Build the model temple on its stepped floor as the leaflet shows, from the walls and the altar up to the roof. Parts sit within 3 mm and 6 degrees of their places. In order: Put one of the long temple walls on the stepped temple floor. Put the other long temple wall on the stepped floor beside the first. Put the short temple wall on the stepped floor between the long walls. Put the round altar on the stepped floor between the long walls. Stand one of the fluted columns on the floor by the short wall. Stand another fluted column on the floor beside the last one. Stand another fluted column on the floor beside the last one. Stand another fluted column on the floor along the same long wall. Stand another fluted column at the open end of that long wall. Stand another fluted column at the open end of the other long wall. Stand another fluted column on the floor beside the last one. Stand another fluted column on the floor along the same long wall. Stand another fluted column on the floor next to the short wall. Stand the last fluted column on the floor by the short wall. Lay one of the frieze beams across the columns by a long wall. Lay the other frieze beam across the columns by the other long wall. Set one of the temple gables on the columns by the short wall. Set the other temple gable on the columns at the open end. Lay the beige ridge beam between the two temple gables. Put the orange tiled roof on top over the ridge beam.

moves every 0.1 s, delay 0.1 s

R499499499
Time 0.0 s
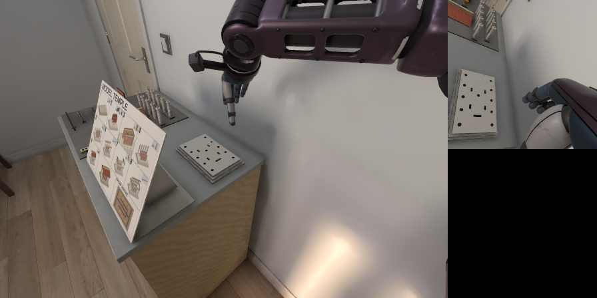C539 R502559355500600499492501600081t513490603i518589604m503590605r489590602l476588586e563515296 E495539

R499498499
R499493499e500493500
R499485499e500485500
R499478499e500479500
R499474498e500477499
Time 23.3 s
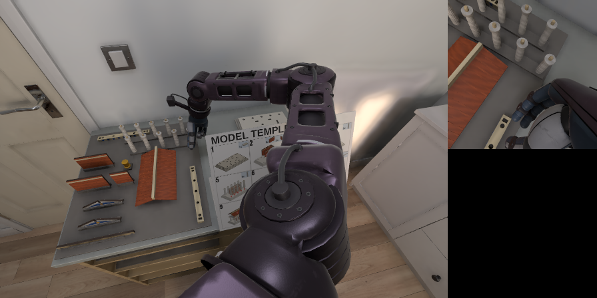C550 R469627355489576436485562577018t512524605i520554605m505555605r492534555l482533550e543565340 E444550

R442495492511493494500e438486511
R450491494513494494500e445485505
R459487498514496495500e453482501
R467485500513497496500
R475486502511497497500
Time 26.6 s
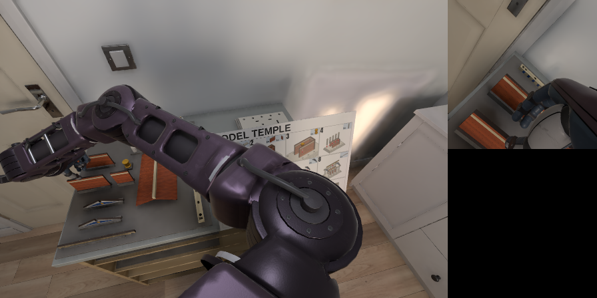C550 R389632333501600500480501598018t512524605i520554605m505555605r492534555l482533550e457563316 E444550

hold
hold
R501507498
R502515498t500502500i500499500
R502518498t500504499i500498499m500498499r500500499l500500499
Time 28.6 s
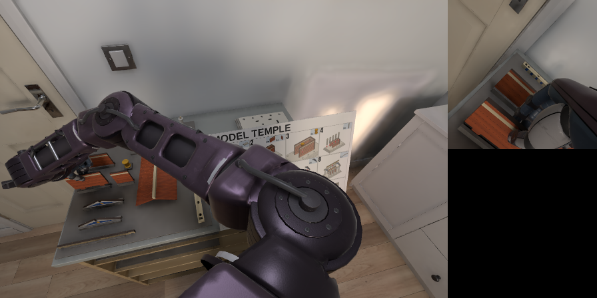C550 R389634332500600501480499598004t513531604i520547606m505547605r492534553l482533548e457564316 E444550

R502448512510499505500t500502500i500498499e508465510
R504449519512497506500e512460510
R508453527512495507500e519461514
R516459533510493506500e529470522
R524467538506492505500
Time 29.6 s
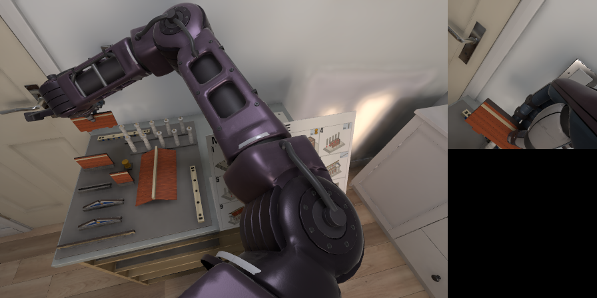C550 R406599361482597517465477591004t513531605i520547605m505547605r492534553l482533548e487539337 E444550

R548502529491497497500e552511515
R549503528490498497500e551512511
R551505526489499496500
R552506524489499496500
R551508522490499495500
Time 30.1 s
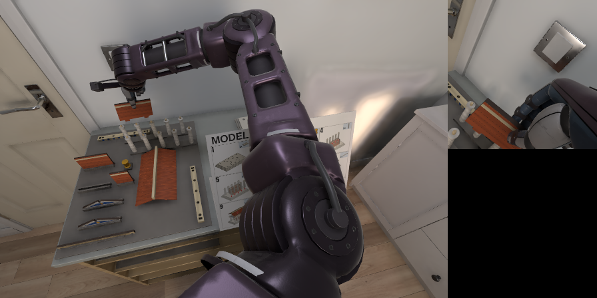C550 R431600376486599500460494591004t513531605i520547605m505547605r492534553l482533548e513543344 E444550

R551509521490499495500
R552509520490499495500
R553510520490500495500
R552511518491500494500
R552511517491500494500
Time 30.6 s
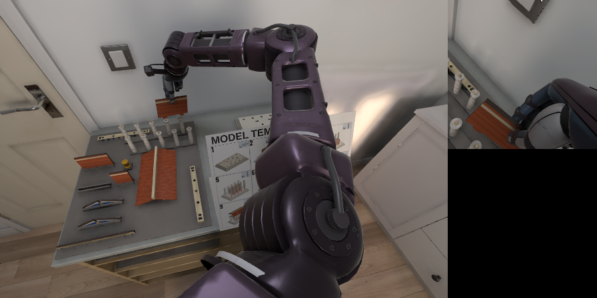C550 R458605387493598482458514590004t513531605i520547605m505547605r492534553l482533548e531549343 E444550

R552511517492500495500
R553511517494501495500
R553512516495502496500
R552512515496503496500
R552513515498504496500
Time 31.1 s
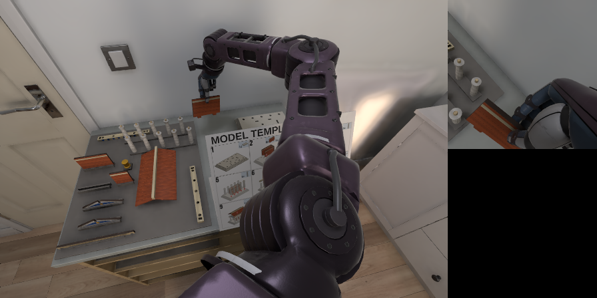C550 R486611396501595469461529588004t513531605i520547605m505547605r492534553l482533548e541554341 E444550

R553513515499505497500
R553513514501505498500
R553514514504506498500
R552515514507507498500
R551516513511507499500
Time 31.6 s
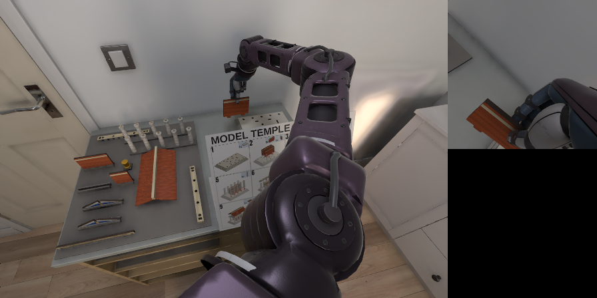C550 R513618404502595468470531590004t513531605i520547605m505547605r492534553l482533548e549557338 E444550

R549516512514506499500
R545518511516504500500
R539520510516502500500
R529520507514501500500
R518519504509501500500
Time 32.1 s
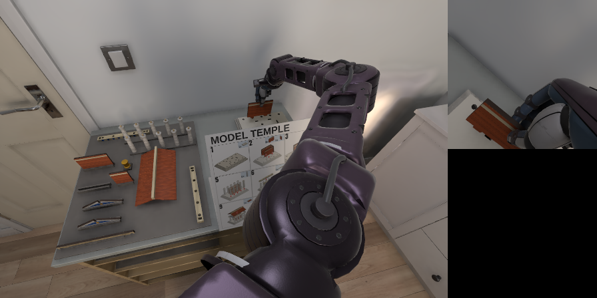C550 R537628412501600491479509597004t513531605i520547605m505547605r492534553l482533548e559561332 E444550

R508514502505501500500
hold
R499501499501500500500
hold
hold
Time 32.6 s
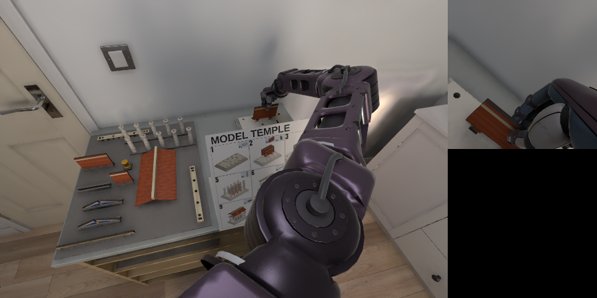C550 R543634414501600500480500598004t513531605i520547605m505547605r492534553l482533548e559561332 E444550

hold
hold
R497498497
hold
R498498498
hold
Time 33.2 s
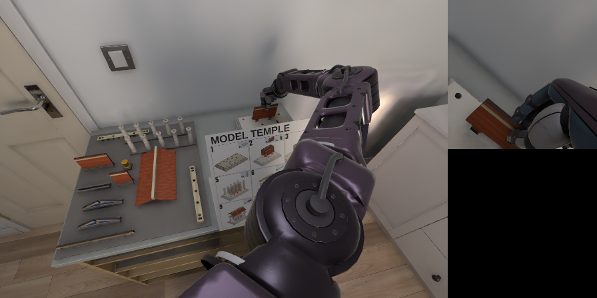C550 R542634414501600500480500598004t513531605i520547605m505547605r492534553l482533548e560561332 E444550

hold
hold
R499500498498501500500
R498502499497503500500
R498503499
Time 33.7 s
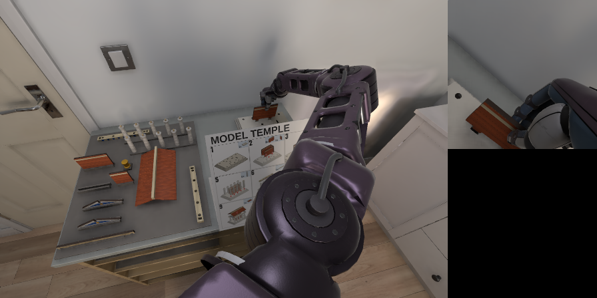C550 R543634414500600499481501598004t513531605i520547605m505547605r492534553l482533548e559561332 E444550

R498502499499501499500
R499502498
R499502498
R499501498
hold
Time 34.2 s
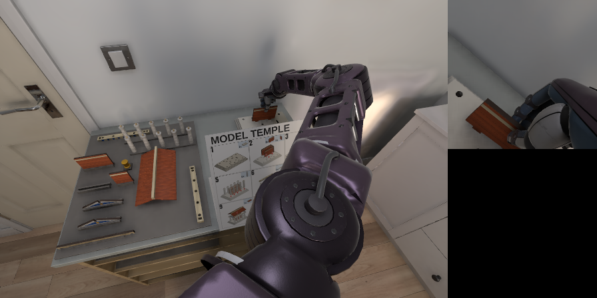C550 R542636414501600497482503598004t513531605i520547605m505547605r492534553l482533548e557561334 E444550

hold
R499500498
R499502498i500499500m500499500
Rt500501500i500499500m500499500
R498500498t500499500i500501500m500501500
Rt500497500i500503500m500503500
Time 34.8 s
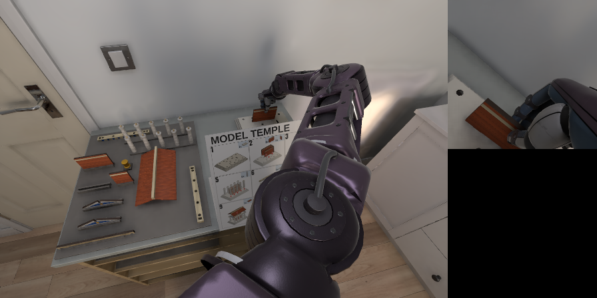C550 R542637414501600497482503598004t513530605i520547606m505547605r492534553l482533548e556562334 E444550

Rt500495500i500506500m500506500
Rt500494500i500506500r500500501l500500501
Rm500504500
Rt500498500r500500502
Rt500500499l500500501
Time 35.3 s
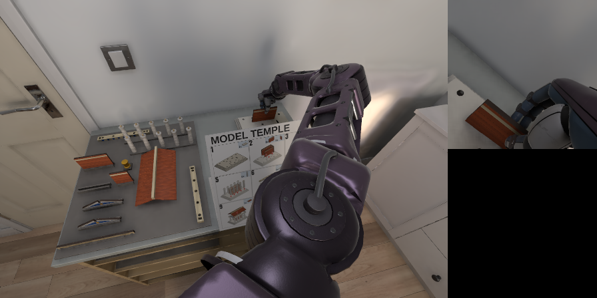C550 R542637414501600497482503598017t512524605i520553605m505553605r492534554l482533549e556562334 E444550

hold
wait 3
R499496498
R499492498
R499488498
R497484497i500501500
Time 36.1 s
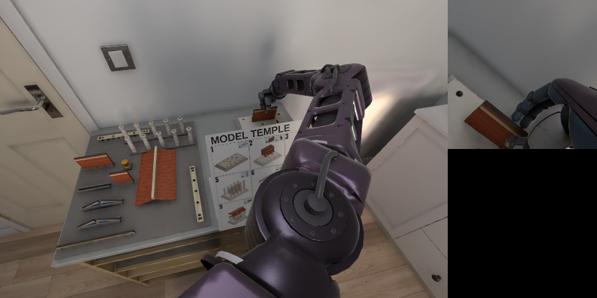C550 R542636414501600497482503598017t512524604i520554605m505554605r492534555l482533550e557561333 E444550

R489478494499501499500
R479474492499503498500
R466477490498506497500
R455484489498507497500
R448493489497507498500
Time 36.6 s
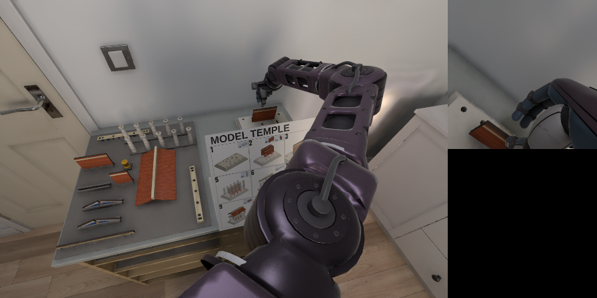C550 R535626412503600495487505599018t512524604i520555605m505554605r492534555l482533550e560560331 E444550

R447499489497505499500
R448502488498504499500
R449502487499503500500
R449500486500502501500
R450498484502500502500
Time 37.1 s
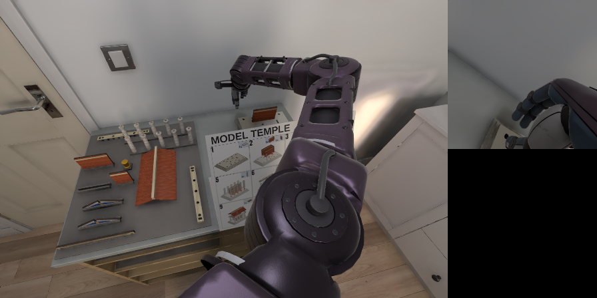C550 R509624406505600491496509600018t512524604i520555605m505554605r492534555l482533550e550559337 E444550

R454495483504500503500
R458494484505500503500
R465494487504500502500
R473495490503500501500
R485496494
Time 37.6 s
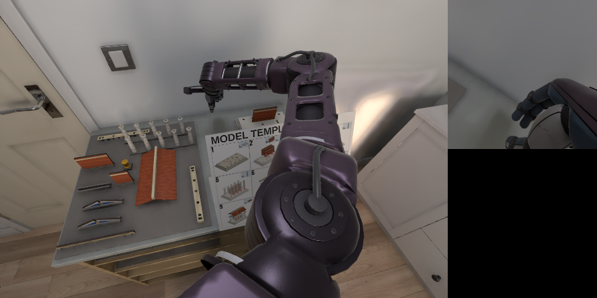C550 R486623399501600497497503600018t512524604i520555605m505554605r492534555l482533550e541559341 E444550

R495498497
hold
hold
hold
hold
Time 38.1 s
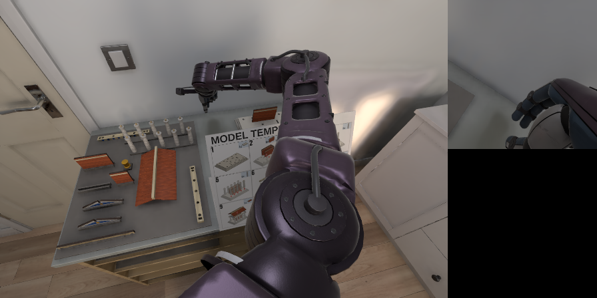C550 R482622398501600499497501600018t512524604i520555605m505554605r492534555l482533550e539559342 E444550

R501500500
hold
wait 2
B500499504
B499497517
B498494535
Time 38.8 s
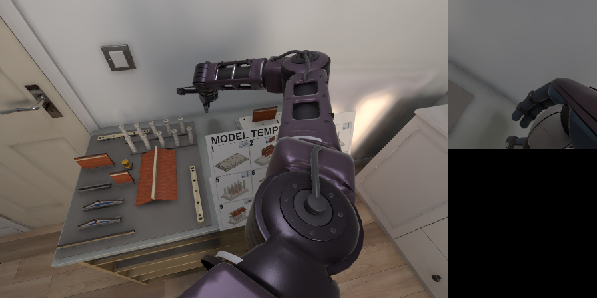C550 R483622398501600499497501600018t512524604i520555605m505554605r492534555l482533550e540559342 E444550

B498491550
B498489560
B497489565
B497489563
B498490554
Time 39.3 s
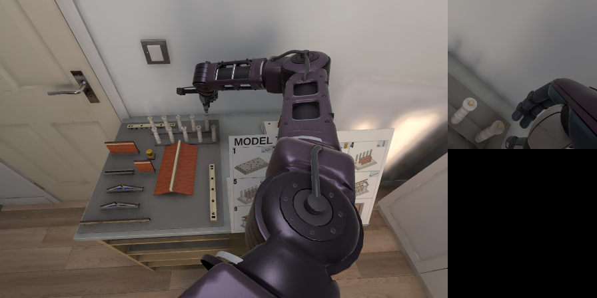C550 R483622398501600498497502600018t512524604i520555605m505554605r492534555l482533550e540559341 E444550

B498492542
B499496525
hold
hold
hold
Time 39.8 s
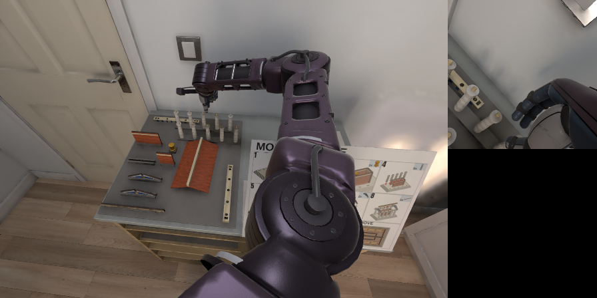C550 R483622398501600499497501600018t512524604i520555605m505554605r492534555l482533550e539559341 E444550

hold
hold
hold
hold
R488500495
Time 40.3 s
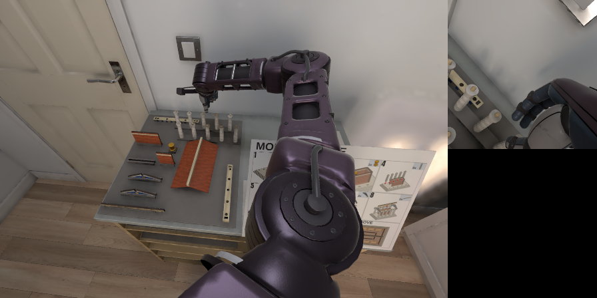C550 R483622398501600499497501600018t512524604i520555605m505554605r492534555l482533550e540559341 E444550

R475502492501501500500
R461502489501502501500
R453502487501503501500
R448503485501503501500
R448505485501503500500
